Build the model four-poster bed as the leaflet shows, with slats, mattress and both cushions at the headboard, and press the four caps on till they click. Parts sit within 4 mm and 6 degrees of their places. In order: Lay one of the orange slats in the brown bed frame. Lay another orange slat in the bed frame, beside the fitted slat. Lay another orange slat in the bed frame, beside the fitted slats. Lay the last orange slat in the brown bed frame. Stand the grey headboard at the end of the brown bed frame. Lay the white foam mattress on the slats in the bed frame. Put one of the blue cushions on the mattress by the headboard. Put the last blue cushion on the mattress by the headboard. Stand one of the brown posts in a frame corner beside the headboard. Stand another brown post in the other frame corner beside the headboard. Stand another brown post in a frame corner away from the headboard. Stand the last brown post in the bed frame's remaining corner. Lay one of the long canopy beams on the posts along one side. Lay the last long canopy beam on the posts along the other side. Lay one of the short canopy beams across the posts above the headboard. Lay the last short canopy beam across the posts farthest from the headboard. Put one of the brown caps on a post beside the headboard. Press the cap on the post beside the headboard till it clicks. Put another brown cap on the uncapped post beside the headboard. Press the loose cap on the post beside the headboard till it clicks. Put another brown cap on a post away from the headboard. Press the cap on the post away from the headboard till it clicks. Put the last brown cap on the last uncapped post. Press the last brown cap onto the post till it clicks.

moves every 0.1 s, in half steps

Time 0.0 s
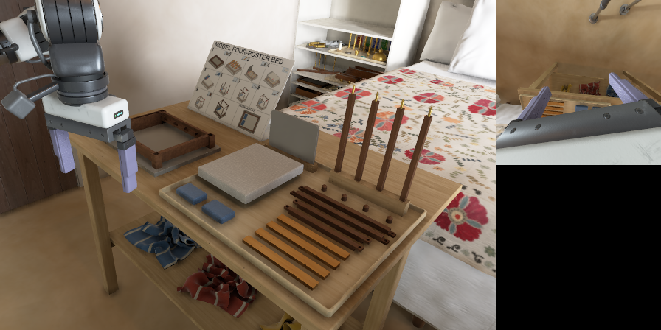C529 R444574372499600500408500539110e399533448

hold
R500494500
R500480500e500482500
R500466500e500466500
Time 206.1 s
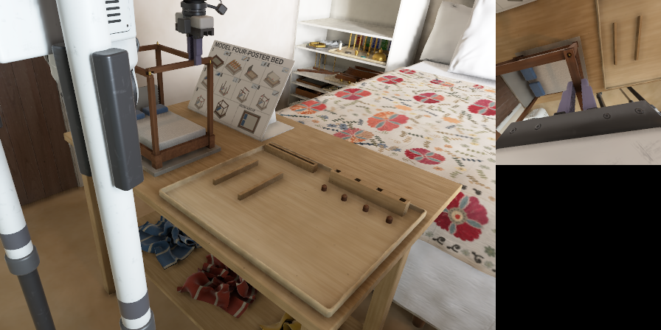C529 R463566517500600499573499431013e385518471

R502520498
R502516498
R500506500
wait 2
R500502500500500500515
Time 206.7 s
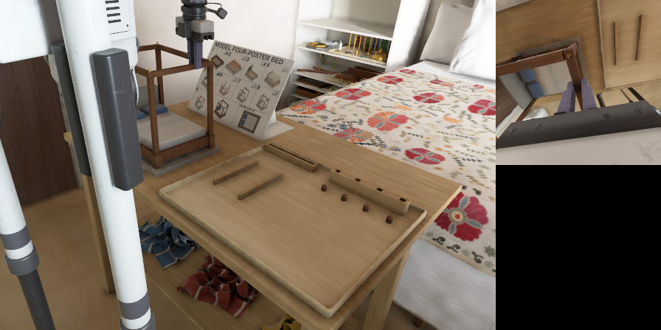C529 R463568516500600499573499431013e385519472

hold
hold
hold
hold
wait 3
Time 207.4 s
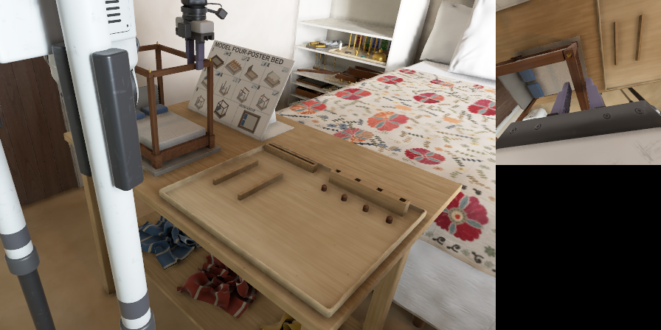C529 R463569516500600499573499431028e385519472

R502474500
R510450495500504500500
R541450480500518500500
R572472464500534500503
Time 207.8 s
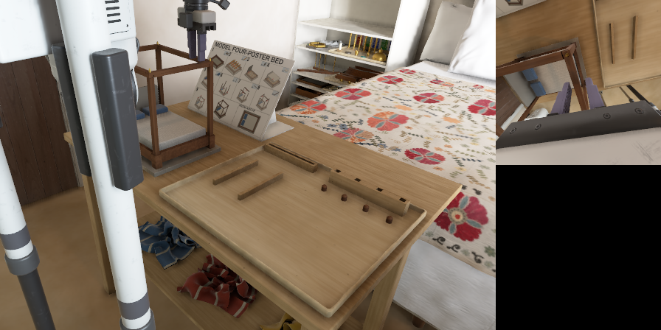C529 R466561515500600499569499428028e388516472

R596508455500546500500
R602540452500548500500
R600566452500548500500
R598576453500546500500
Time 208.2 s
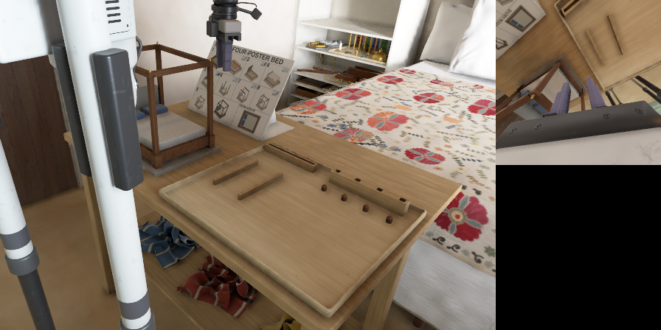C529 R486568505500600499542500409031e400518481

R596580453500546500500
R598580455500546498500
R598582455500546498500
R596582455500546500500
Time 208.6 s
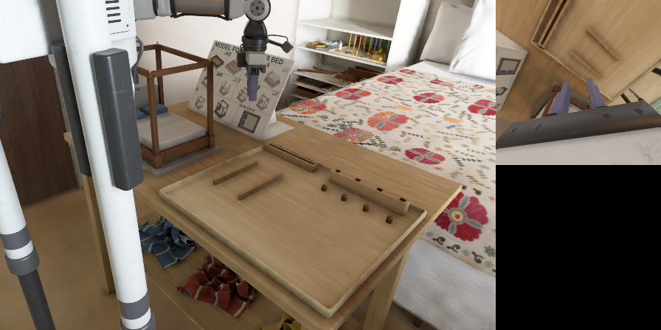C529 R504582497499600499514499401031e417527489

R596580455500546500500
R596580455500546498500
R596580455502546498500
R598580455502546498500
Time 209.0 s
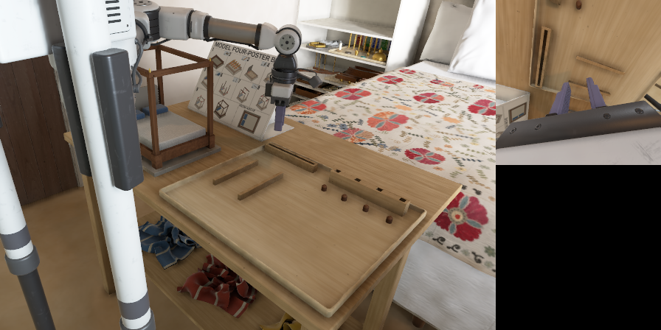C529 R524599487499600499480499402031e437536493

R598580455500546498500e602554498
R596580455500546498500e604554490
R594578455500544500500
R590572459500542500500
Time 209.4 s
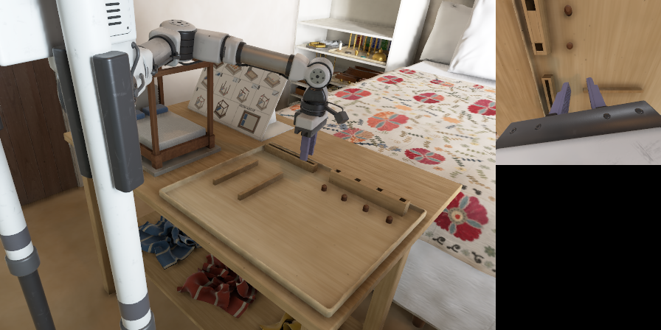C529 R544616478499600500449499414031e458546492

R570556468500532498500
R549538479500522498500
R528520490502512498500
R514512495500506498500
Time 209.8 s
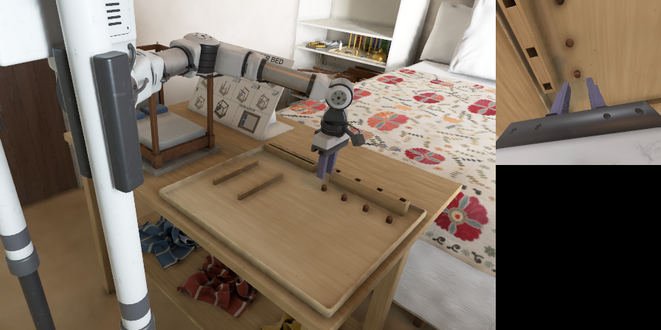C529 R557627471499600500432499427031e470551488

R506504498
hold
hold
hold
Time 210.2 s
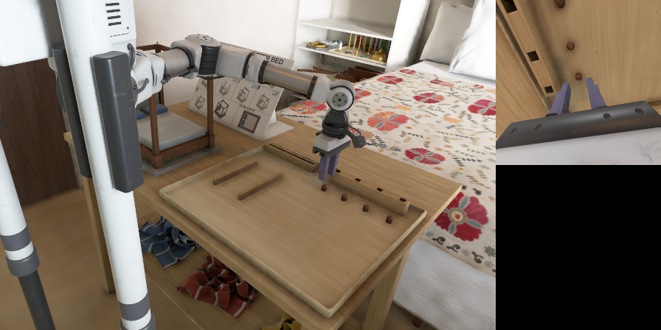C529 R558628471499600499431499428031e471552488

R500518500502502500500
R498536500
R498542500
R500536502
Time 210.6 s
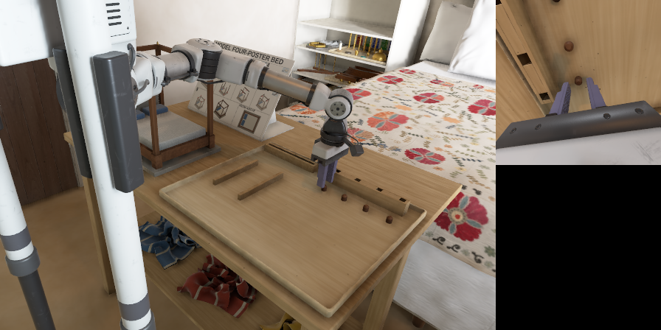C529 R558634471499600500430500428031e471554488

R500528500
R500520500
R500510500
R500504500
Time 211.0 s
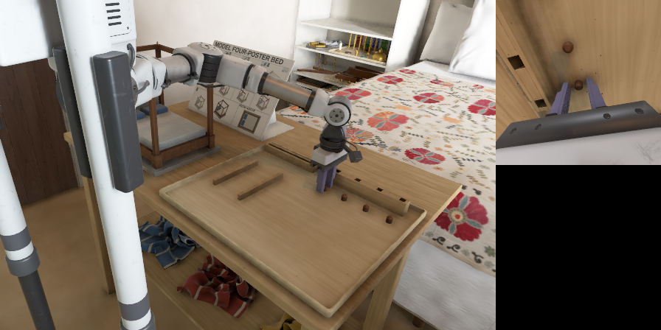C529 R558638471499600500430500428031e472557487

hold
R500500500500500500476
hold
hold
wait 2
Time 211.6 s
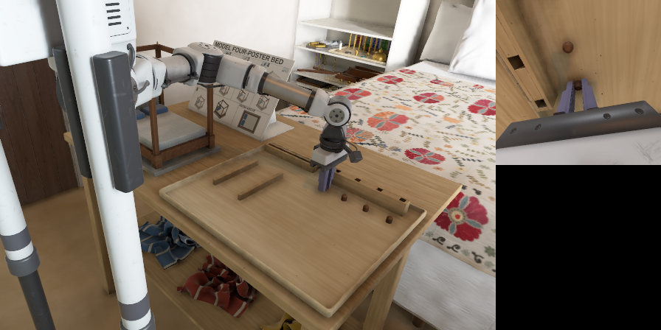C529 R558638471499600500430500428014e472557487

hold
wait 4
R496474502
R488446507
R467424524
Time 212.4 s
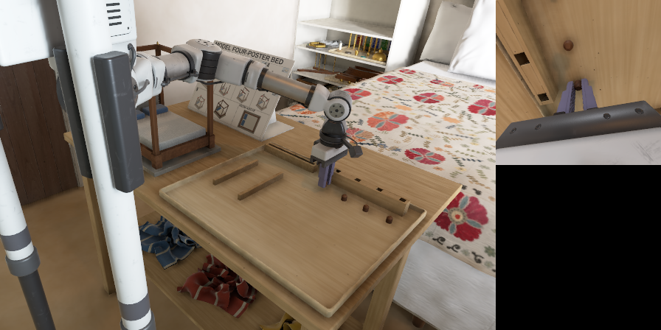C529 R558635471500600500430500428014e470554488

R446416541
R427414556
R421416560e411460521
R417418563
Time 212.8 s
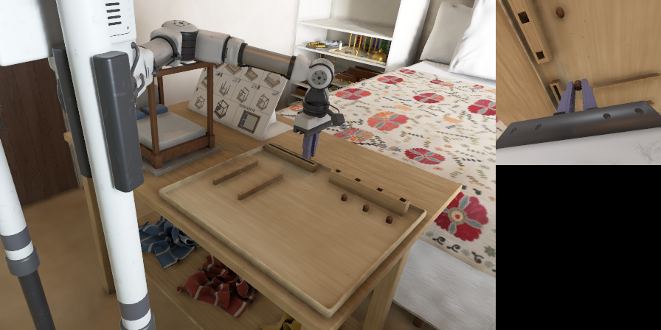C529 R544615482500600500430500428014e454544493

R417420565
R417420565
R417418563
R417418563
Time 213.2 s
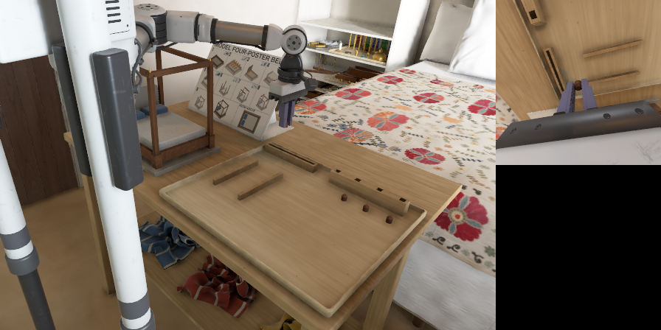C529 R529600494500600500430500428014e436536493

R417418563
R419418563500498502500
R419418563
R419418563
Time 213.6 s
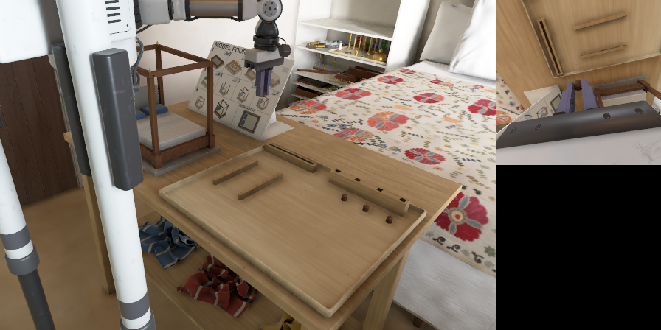C529 R510581508500600500431500428014e421528490

R417418565
R417420565
R417424565
R414436567
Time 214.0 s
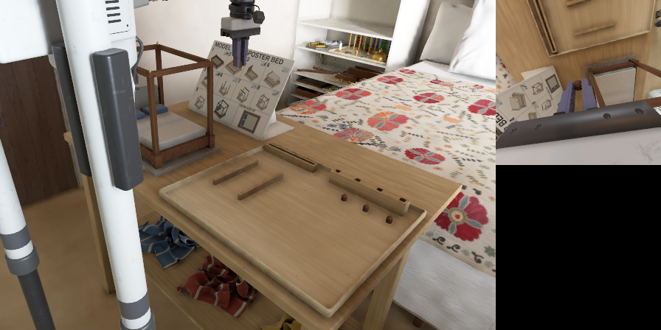C529 R493564521500600500431500428014e411522486

R408452569
R404470573
R400484578
R398496580
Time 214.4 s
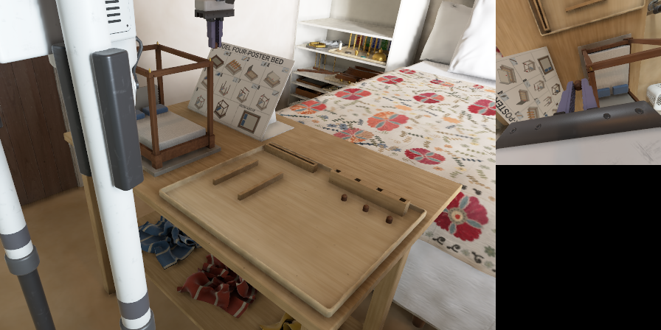C529 R475557534500600500431500428014e403520483

R396500580
R394502580
R394500580
R396502580
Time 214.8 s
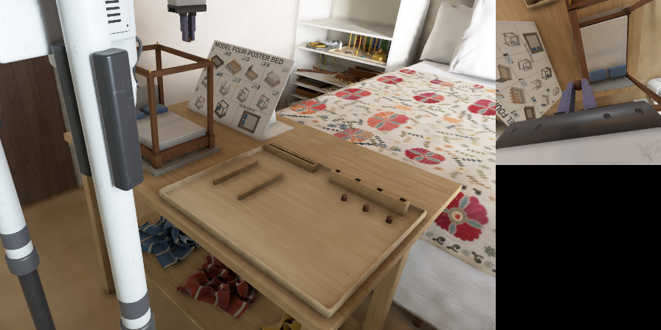C529 R451557553500600500431500428014e400522482

R396502582
R398502580
R406502575
R431506556
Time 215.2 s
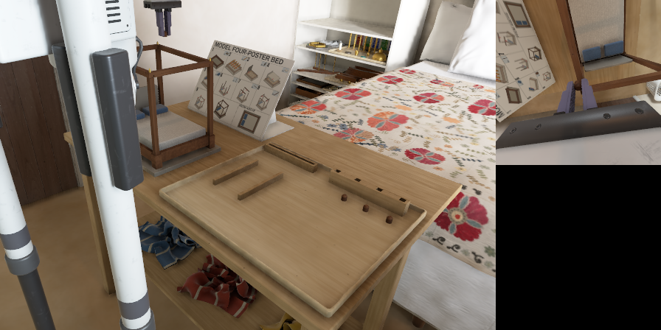C529 R430557569501600499431500428014e406523485

R458510534
R483512517
R494510506
R500506502
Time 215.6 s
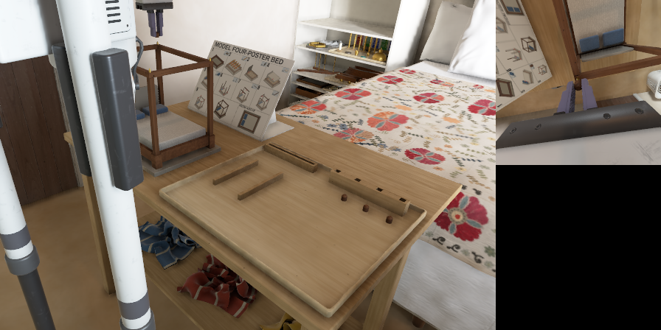C529 R424559573500600500431500428014e410524487

hold
hold
R502508500
R504514500498500500500
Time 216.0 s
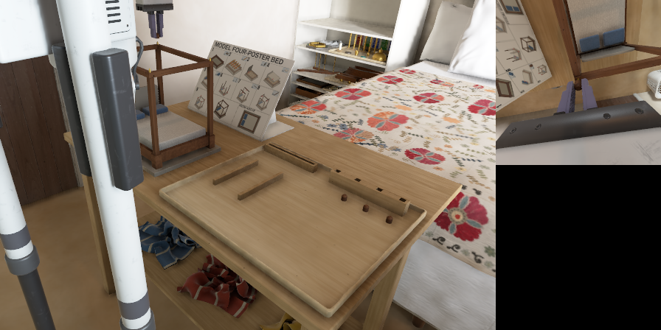C529 R424561573500600500431500428014e410524487

R502518500
R502516502
R500514500
R500512500
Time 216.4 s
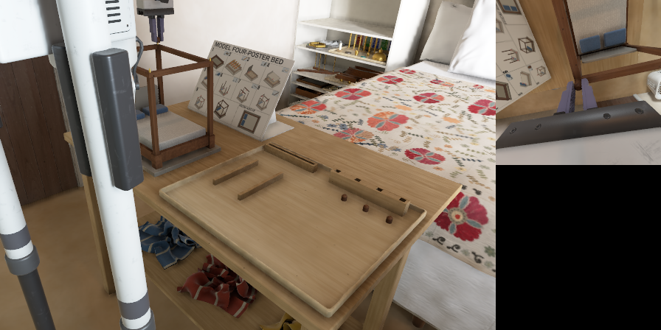C529 R424563573500600499431499428014e410526487

R500508500
hold
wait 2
R500500500500500500510
R500500500500500500508
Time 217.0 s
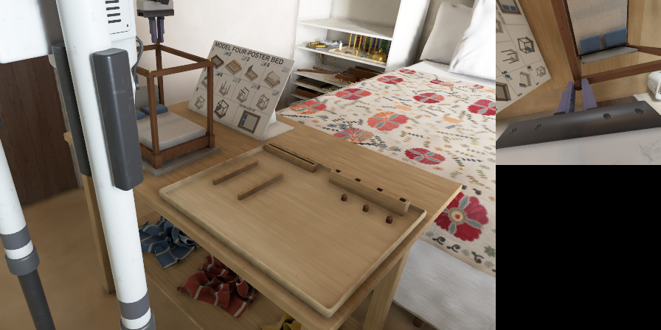C529 R424564573500600499431499428014e409526487

hold
hold
hold
hold
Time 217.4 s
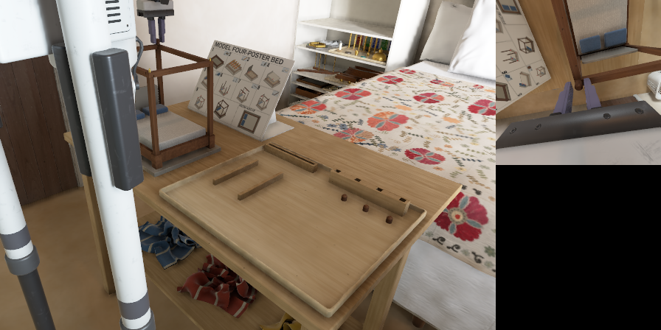C529 R424564573500600499431499428022e409526487

R500494500
R500482500
R500476500
R500476500
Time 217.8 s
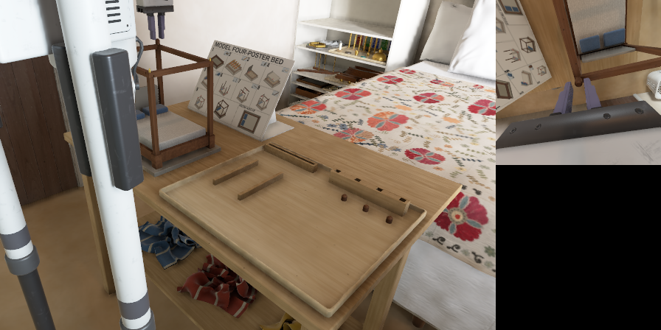C529 R424561573500600499431499428022e410525487

R500484500
R500492500
hold
R500500500500500500478
hold
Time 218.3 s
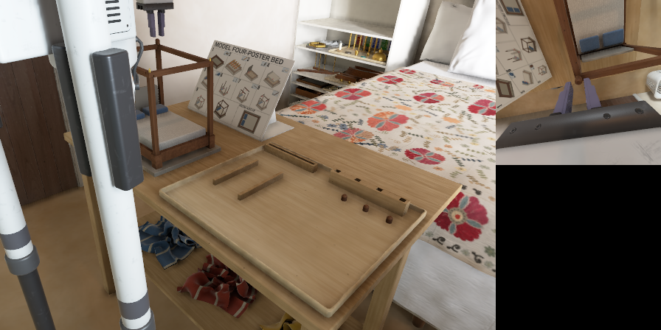C529 R424559573500600499431499428022e412524487

hold
hold
hold
hold
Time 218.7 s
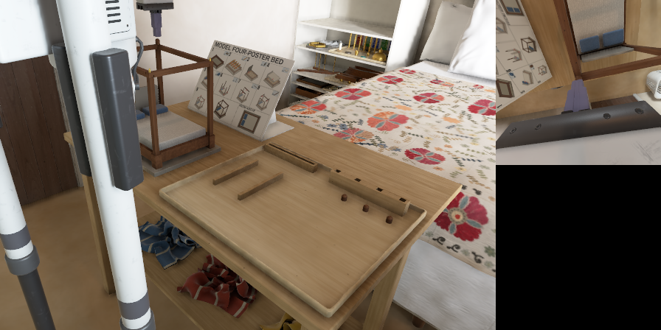C529 R424559573500600499431499428000e412524487

hold
R500506500
R500512500
R500516500
R500516500
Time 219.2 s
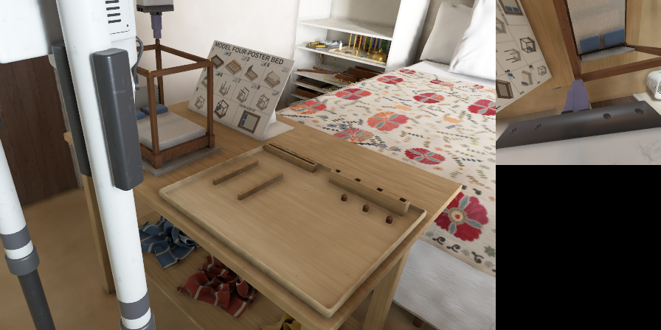C529 R424561573500600499431499428000e411525487

R500518500
R500524500
R500524502498500500500
hold
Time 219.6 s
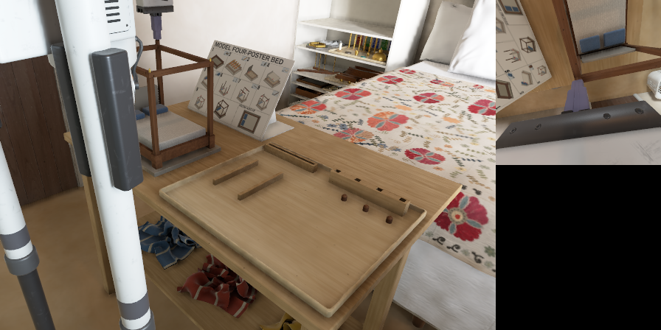C529 R424562573500600500431500428000e409525487

hold
R500496502
R506470498
R531454478
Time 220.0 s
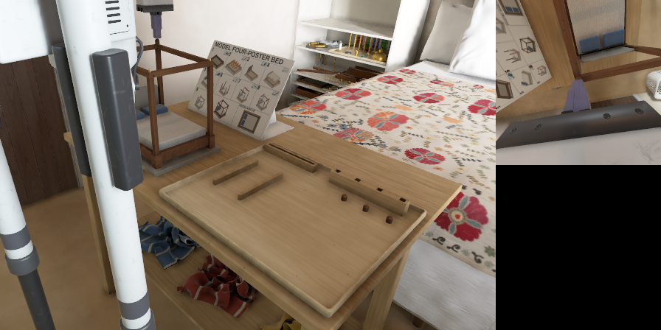C529 R425560573500600499431499428000e412524487

R556454455500500500530
R579476436
R594498425500500500500
R604508418
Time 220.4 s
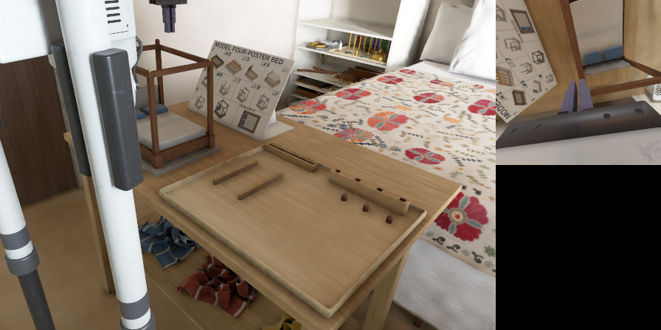C529 R439554562499600499431499428013e403521483

R606508416
R606508416500500498500
R606508418
R606508418
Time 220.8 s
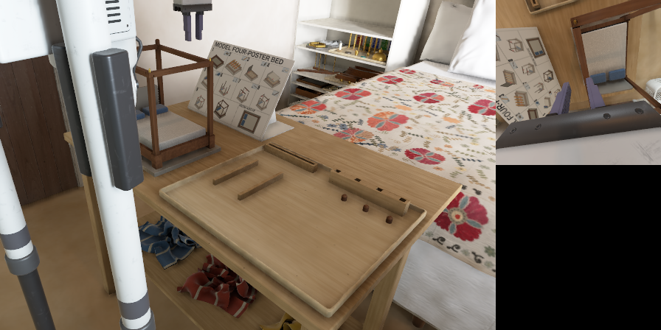C529 R461556545499600500431500428030e400520482

R606508416
R604516418
R600524422
R596538425
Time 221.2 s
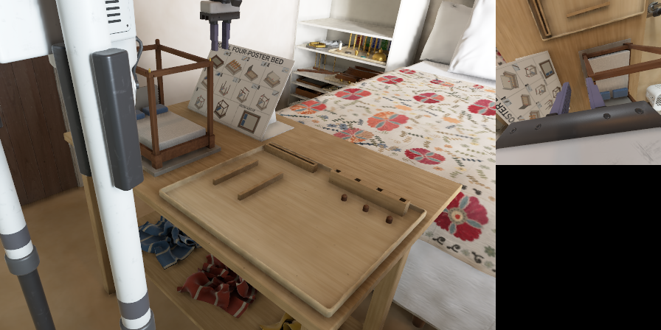C529 R480558530500600500431500428030e406520484

R594550427
R590562429
R588570431
R586572433
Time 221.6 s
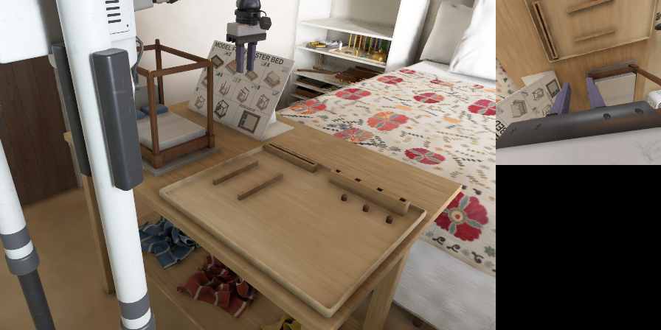C529 R501571513499600500431499427030e415523488

R586572433
R586572433
R586572433
R586570431
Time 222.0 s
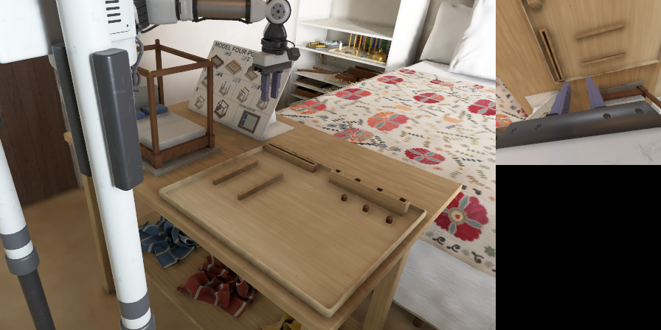C529 R519586499499600500431499428030e429529492

R586572431
R586572433e586540505
R586572433
R588570433
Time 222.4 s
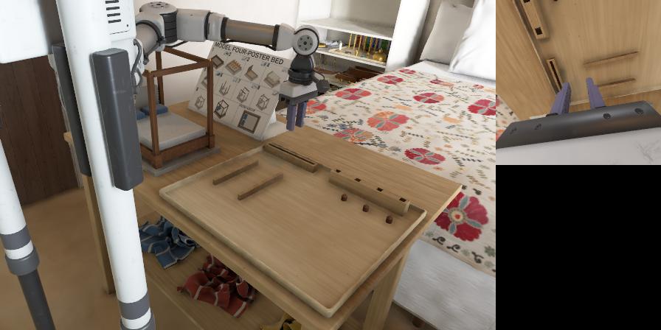C529 R535599487499600500431499428030e447536493

R586570433
R586570431
R586570433
R587570435
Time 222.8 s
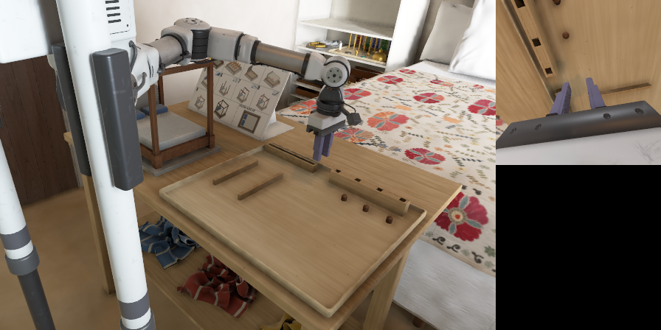C529 R555616471499600500431499428030e468544489

R581566437
R561550453
R540534468
R523518485
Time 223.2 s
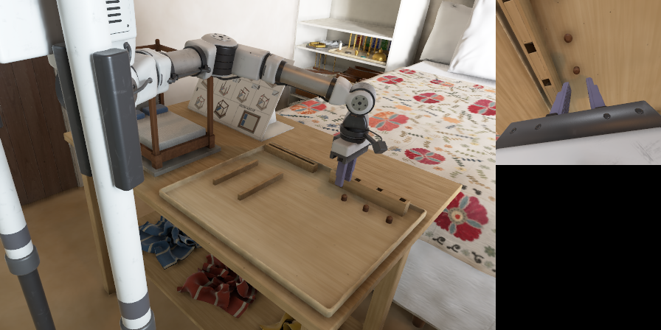C529 R568627461499600500431499428030e482551482

R514510491
hold
hold
hold
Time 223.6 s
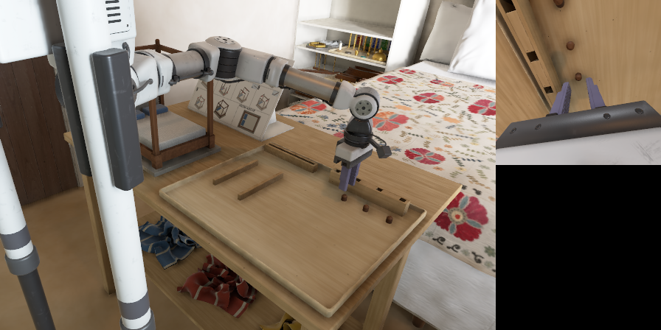C529 R570628460499600500431499428030e484551481

hold
R500518500
R500534500
R500542500
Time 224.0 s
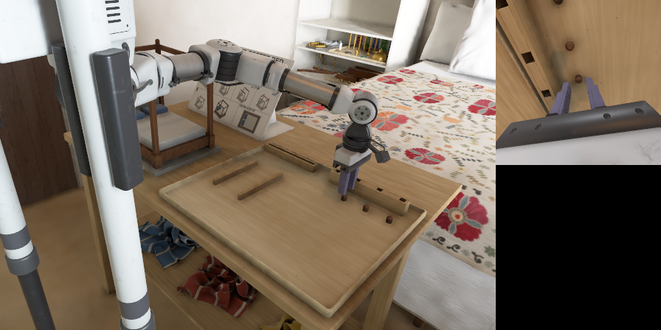C529 R570631460499600500431500428030e484553481

R500536500
R500526498
R500518500
R500512500
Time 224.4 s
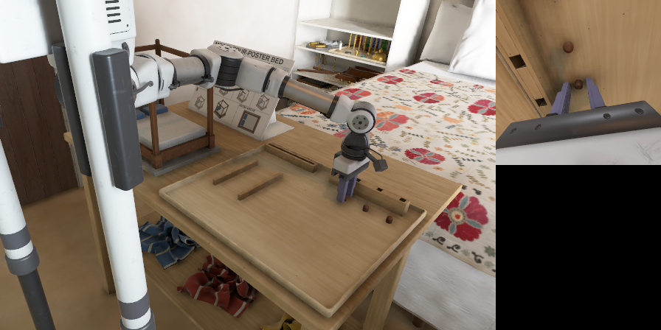C529 R570638460499600500431500428030e485556481

hold
hold
R500500500500502500477
hold
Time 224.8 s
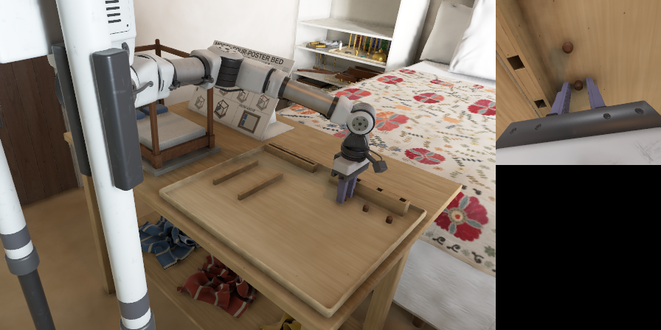C529 R570638460499600500430500428030e485557481

hold
hold
hold
hold
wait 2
